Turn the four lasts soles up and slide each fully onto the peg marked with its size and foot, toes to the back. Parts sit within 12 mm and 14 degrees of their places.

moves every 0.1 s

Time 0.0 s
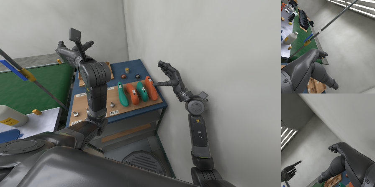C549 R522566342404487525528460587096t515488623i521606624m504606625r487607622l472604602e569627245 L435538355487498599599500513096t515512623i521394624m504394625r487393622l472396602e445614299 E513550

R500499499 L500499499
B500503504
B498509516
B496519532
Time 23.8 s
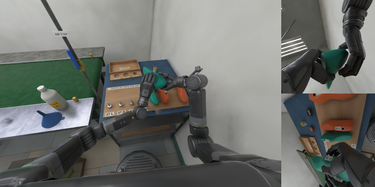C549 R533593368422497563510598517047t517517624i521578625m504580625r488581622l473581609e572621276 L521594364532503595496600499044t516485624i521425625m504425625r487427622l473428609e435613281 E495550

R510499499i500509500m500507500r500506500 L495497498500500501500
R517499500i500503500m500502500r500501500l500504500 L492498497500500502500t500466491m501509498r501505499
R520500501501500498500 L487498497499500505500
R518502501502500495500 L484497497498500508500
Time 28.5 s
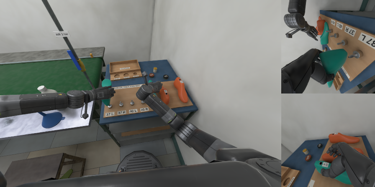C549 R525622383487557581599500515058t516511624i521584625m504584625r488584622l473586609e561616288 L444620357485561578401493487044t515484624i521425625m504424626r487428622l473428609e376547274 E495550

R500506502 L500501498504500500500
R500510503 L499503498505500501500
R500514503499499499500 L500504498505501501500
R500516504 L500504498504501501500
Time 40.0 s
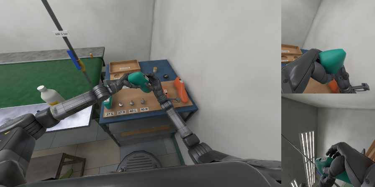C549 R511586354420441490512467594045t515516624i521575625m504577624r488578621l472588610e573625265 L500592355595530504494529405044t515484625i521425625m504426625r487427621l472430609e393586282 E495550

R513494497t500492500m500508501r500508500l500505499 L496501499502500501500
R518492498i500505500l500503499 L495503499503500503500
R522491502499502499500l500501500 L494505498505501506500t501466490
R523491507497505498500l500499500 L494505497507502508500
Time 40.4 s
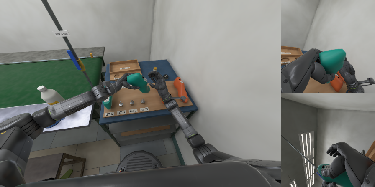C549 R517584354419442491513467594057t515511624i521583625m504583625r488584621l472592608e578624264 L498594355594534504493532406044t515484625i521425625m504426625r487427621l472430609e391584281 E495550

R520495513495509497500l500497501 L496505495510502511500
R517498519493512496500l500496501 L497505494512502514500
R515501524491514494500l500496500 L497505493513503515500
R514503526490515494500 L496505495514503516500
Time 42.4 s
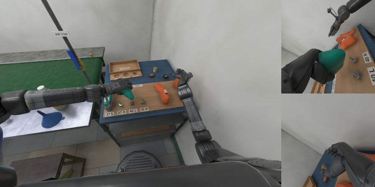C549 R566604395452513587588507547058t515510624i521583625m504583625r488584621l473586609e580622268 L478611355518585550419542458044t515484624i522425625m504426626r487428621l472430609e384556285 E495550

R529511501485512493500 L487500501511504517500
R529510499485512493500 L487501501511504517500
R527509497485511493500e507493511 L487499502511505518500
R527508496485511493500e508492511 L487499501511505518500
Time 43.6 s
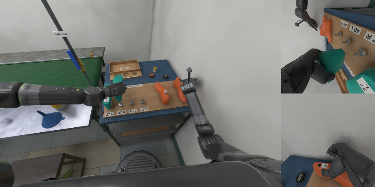C549 R590621392487557581599501516058t515510624i521583625m504583625r488584621l473586609e584618275 L463614359482557580402493483044t515484624i522425625m504426626r487428621l472430609e386544288 E495550

R499503499 L498517499502501503500e502511503
L499516499
L500511499
L500507499
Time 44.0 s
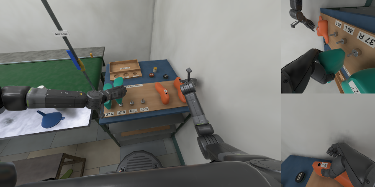C549 R590622392487557581599501516058t515510624i521583625m504583625r488584621l473586609e584618274 L463620359482556581402491484044t516484624i522425625m504426626r487428621l472430609e387548289 E495550

hold
hold
hold
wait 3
L500497498
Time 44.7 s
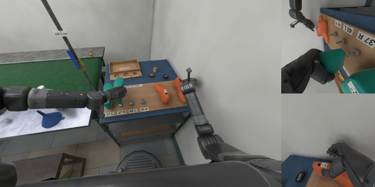C549 R590622392487557581599501516058t515510624i521583625m504583625r488584621l473586609e584618274 L463620359482556581402492484044t516484624i522425625m504426626r487428621l472430609e387549289 E495550

R499498499 L499497498
Re503498500
hold
hold
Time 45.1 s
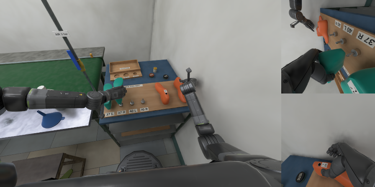C549 R590622392487557581599501516058t515510624i521583625m504583625r488584621l473586609e584618275 L463620359482556581402492484044t516484624i522425625m504426626r487428621l472430609e387549289 E495550

hold
R500501500 L500499499501500500500
R500502500 L500500499502499500500
R499506502 L500502499503499500500
R499509503 L500503499504499500500
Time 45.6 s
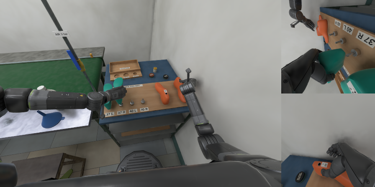C549 R590623392487557581599501516058t515510624i521583625m504583625r488584621l473586609e584618275 L463621359481555581402492483044t516484624i522425625m504426626r487428621l472430609e387551289 E495550

R499513504501500499500 L499504499505499500500
R499515504 L499505499504500500500
R499516504 L499507498503500500500
R499515503t500503500i500497500m500497500r500497500l500496500 L500508499
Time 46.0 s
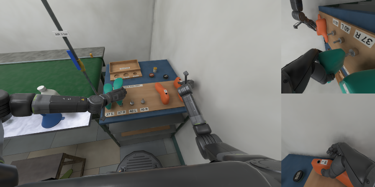C549 R589629395487557581599500516058t515510624i521583625m504583625r488584621l473586609e582619275 L462624359481551584402493482044t516484624i522425625m504426626r487428621l472430609e386556287 E495550

R499513501t500509500i500491500m500492500r500492500l500494500 L501512499500500500500
R499513499t500504500i500498500m500499500r500494500l500494500 L501515500498500500500
R500511499t501514498i499494499m500497499r500494500l500494500 L501517500497500501500
R501508499t500502500i500496500m500496500l500495500 L500516500497500501500t499474494i499514497m500509498r501502500
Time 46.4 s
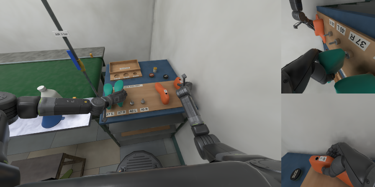C549 R589635395487557581599500516045t515519624i521577625m504579625r488577621l473578609e580620275 L463630360481553583402492482044t516484624i522425625m504426626r487428621l472430609e388560288 E495550

R500505499t500502500r500501500 L501511499t500491499i500505499m500503499r500501500
Rt499497501i500498501m500496501l500499500 L500505499t500501500i500499500m500499500r500499500l500499500
R500502499t500511498i500496499m500499499r500499500l499498500 Lt500501500i500499500m500499500r500499500l500498500
Rt501523495i499491498m500497498 L500500499t500501500i500498500m500498500r500498500l500497500
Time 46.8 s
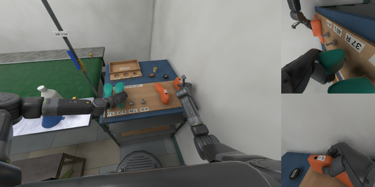C549 R589636395487557581599499516040t516518624i521572625m504574625r488577621l473576609e580620275 L463634360480554582402491482048t516487625i522423625m504424626r487427621l472429609e389562289 E495550

R501500499t501526494i500491498m500496498r500497500l499497500 Lt500501500i500498500m500498500r500497500l500497500
Rt501526493i500491498m500494498r500496500l500496500 Lt500504500i500496500m500496500r500495500l500495500
Rt501528491i500489497m500492498 Lt499506500i499493500m500493500r500490500l500488500
Rt500531490i499485496m500489498r500495499 Lt499504500i499495500l501490500
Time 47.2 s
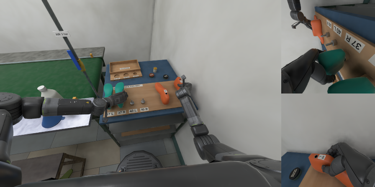C549 R589636395487557581599499516035t518522624i521570624m504574624r488576622l473575609e580620275 L463634360480554582402492482056t516490625i522418626m504419626r487421622l472421610e389562289 E495550

Rl500496500 Lt499501500m500497499
Rt499531490m500490498r500495499 Lt500499500l500497500
R501499499l501497500 L500498499e501496502
R501497499t498532489 L500495499t500499500
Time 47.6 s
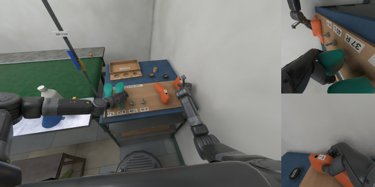C549 R589636395487557581599499516035t518521624i520569624m504573625r487574621l473574609e580620275 L463634360480554582402491482060t515491625i521416625m504416625r487416622l473414609e389561289 E495550

R501490499e506497502 L500488499
R502480499 L501480497
R501466500 L501473495
R500461499t503530490i500484496m501489497r501495499l500497500 L501471494
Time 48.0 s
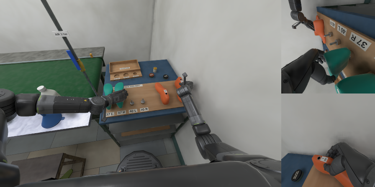C549 R589630395487557581599500516017t514534621i520563623m504571625r487573621l473572609e582619275 L463627359480554582402491482059t515491625i521416625m504416625r487416621l472414609e387556289 E495550

R500467499t502519494m501488497r501495499l499499500 L500475495
R500479499t503509497i500493499m500494499r500498500l499499500 L500484497
R500490499t500481508i501509504m499505503r499502501 L500493499
Rt500486507i501504503m499501503r499498502l500495500
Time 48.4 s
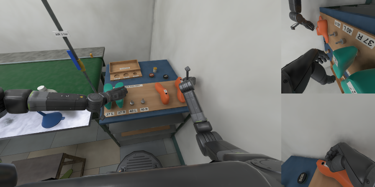C549 R589621395487557581599500516000t516546619i521559623m504561623r488569621l472570609e583617278 L463620358480554582402491482059t515491625i521416625m504416625r487416621l472414609e386551288 E495550

Rt499490505i500501502r500497501
Rt500500501i500496500m500496500r500496500l500495500
Rt500503501i500495500m500495500r500495500l500496500
Ri500495500r500495500l500496500
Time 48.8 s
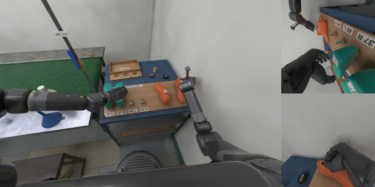C549 R589620395487557581599500516007t515537624i521559625m504559625r487565622l472564609e583617277 L463620358480554582402491482059t515491625i521416625m504416625r487416621l472414609e386551288 E495550

Rt500503500i500495500m500496500r500495500l500496500
Rt500505500i500494500m500495500r500495500l500496500
Rt500495500i500504500m500503500r500499500l500501500 L500498499t500504500i500496500m500495500r500496500l500496499
Rt500488500i500512500m500511500r500506500l500508500 L500496499t500505500i500495500m500494500r500494500l500495499
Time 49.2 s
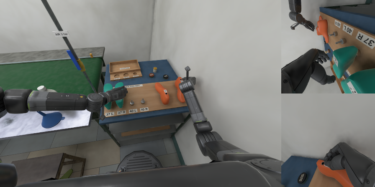C549 R589620395487557581599500516000t515540625i521554626m504555625r487560622l472560609e583617277 L463620358480554582402491482061t515491625i521415626m504415625r487415622l472413609e386551288 E495550

Rt500483500i500516500r500509500l500510501 L500493499499500499500
Rt500482500i500518500m500513500r500513500l500512501 L501490499498499496500i500498500r500498500
Rt500482500i500518500m500514501r500516500l499517500 L502488499496497493500
R500499498500501500500t500487499i500513499m500515500l501513500 L503488499493496489500
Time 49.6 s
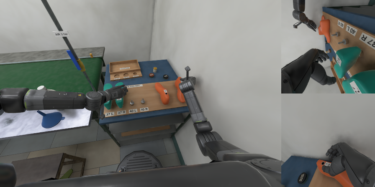C549 R589620395487557581599500516036t515521625i521573626m504570625r487572622l472573610e582617277 L463618358481556581402494481069t515495625i521411626m504411625r487410622l472409608e386549288 E495550

Ri500507500m500511500r500509500l501508499 L504489500491495487500
R500499498500501500500t500497500l501504499 L504491500490495485500
R500499498500501500500i500501500l500502500 L505492500489495484500
R500499498500502500500 L505493499489495484500
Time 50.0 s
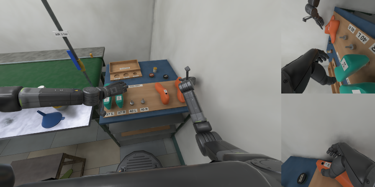C549 R589621395488557581599500515058t515511624i521583626m504583625r487583622l473585609e582618277 L465614358488569572404510475070t515495625i521411626m504411625r487410622l472409608e384548286 E495550

R500499497500502500500 L507491498489494484500
R501499497500502500500 L507491498489494484500
R501499497500502500500 L507490498489495484500
R500500497500502500500 L507489498489495484500
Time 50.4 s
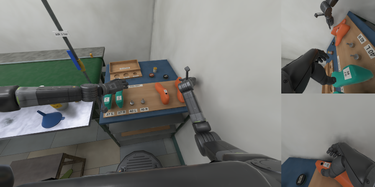C549 R589621394491557582599500511058t515510625i521583625m504583625r487584622l473586610e581618277 L469612357502582558411528463070t515495625i521411626m504411625r487410622l472409608e383549285 E495550

R500500497500502500500 L507488498489495484500
R500500497500503500500 L508488499489495484500
R500500497 L508488499489495484500
R500500497500502500500 L508487498489495484500
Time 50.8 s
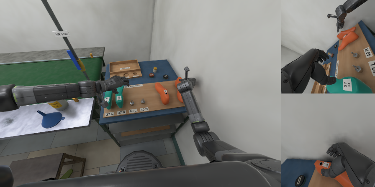C549 R589621393493557582600500508058t515510625i521583625m504583625r487584622l473586610e580618277 L472607356517588545422540452070t515495625i521411626m504411625r487410622l472409608e382549284 E495550

R501500497500502500500 L507486498489495484500
R501500497500503500500 L507486498489495484500
R500500497500503500500 L507486499488496484500
R500500497 L508485499488496484500
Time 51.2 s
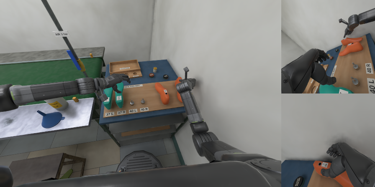C549 R590622392496557582600500505058t515510625i521583625m504583625r487584622l473586610e579619277 L476602355535588532436547440070t515495625i521411626m504411625r487410622l472409608e382549283 E495550

R500500497500502500500 L507484500488495485500
R501500497500502500500 L507484499488495485500
R500500497500502500500 L506484500488495485500
R500500498500502500500 L506484500488495484500
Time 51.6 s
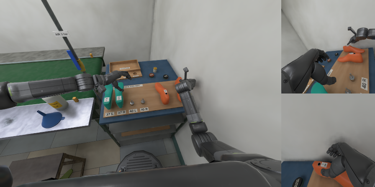C549 R590622391498557582600500502058t515510625i521583625m504583625r487584622l473586610e578619277 L479596355551583520451548427070t515495625i521411626m504411625r487410622l472409608e382547283 E495550

R500500498 L506484500488495484500
R500499498500501500500 L505484500488495485500
L504483501488495485500
R500500498500501500500 L504482502488495485500
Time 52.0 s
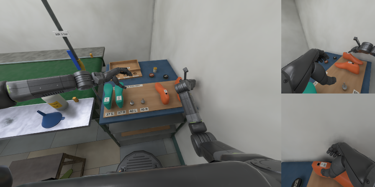C549 R590622391500557582600500500058t515510625i521583625m504583625r487584622l473586610e577619277 L482589355568573511467544417070t515495625i521411626m504411625r487410622l472409608e382548283 E495550

L503484502488496486500
L503485501490496487500
L502488501492497489500
L501492500494498493500
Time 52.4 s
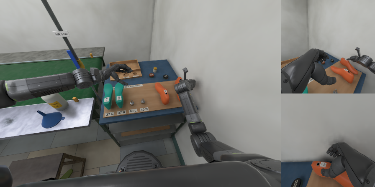C549 R590623391500558582600500500058t515510625i521583625m504583625r487584622l473586610e577619277 L484583356580560505479536409070t515495625i521411626m504411625r487410622l472409608e382547283 E495550

R500499499 L501494500497499496500
hold
hold
hold
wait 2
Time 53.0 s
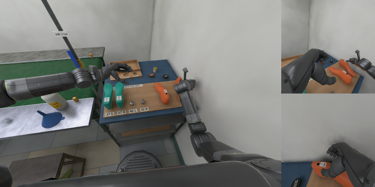C549 R590623391500558582600500500058t515510625i521583625m504583625r487584622l473586610e577619277 L484582356582558504481534408070t515495625i521411626m504411625r487410622l472409608e382547283 E495550

L500500499
hold
hold
hold
R500502500
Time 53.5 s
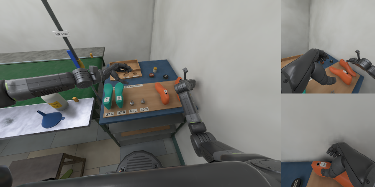C549 R590623391500558582600500500058t515510625i521583625m504583625r487584622l473586610e577619277 L484582356582558504481534408070t515495625i521411626m504411625r487410622l472409608e382547283 E495550

R500506502
R499513504
R499518506t500503500i500497500m500497500r500497500l500498500
R499522506t500505500i500495500m500495500r500495500l500496500
